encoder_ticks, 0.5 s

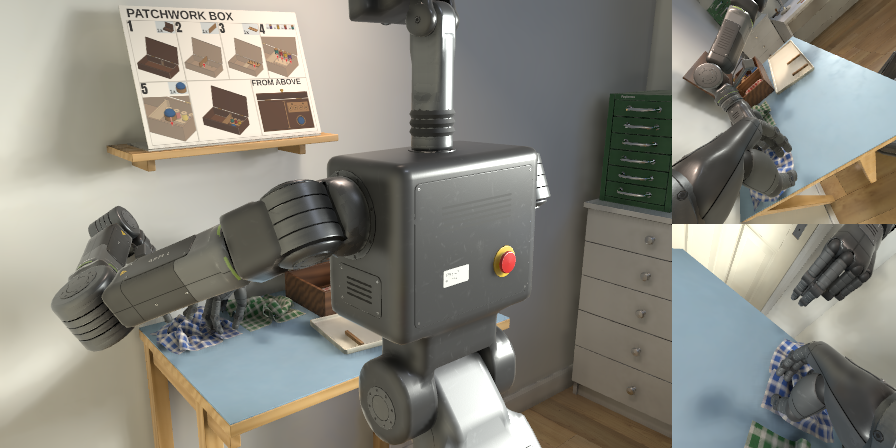R joints 70 -3 -80 34 107 -58 -69, 551 97 27, 0 7 -100, -2 100 7, 26, tips 15 26 124, 24 68 126, 7 67 125, -10 40 66, -21 39 59. L joints 56 44 -49 80 -84 83 115, 491 230 112, 0 0 -100, 0 100 0, 26, tips 15 -26 124, 24 -67 126, 6 -68 126, -10 -40 66, -22 -39 60. Torso joints 321. Base. Camera -631 630 604, 79 -56 -26, -59 -81 -2
2839,2013,1142,2435,3264,1392,1263,26,15,26,124,24,68,126,7,67,125,-10,40,66,-21,39,59,2687,2552,1489,2958,1096,2993,3358,26,15,-26,124,24,-67,126,6,-68,126,-10,-40,66,-22,-39,60,321,0,0,2048

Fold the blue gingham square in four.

2838,2036,1142,2463,3264,1390,1269,30,15,24,124,24,69,126,7,69,125,-10,40,66,-21,39,59,2687,2553,1489,2959,1097,2994,3359,27,15,-26,125,24,-67,126,6,-68,126,-10,-40,66,-21,-40,59,320,0,0,2048
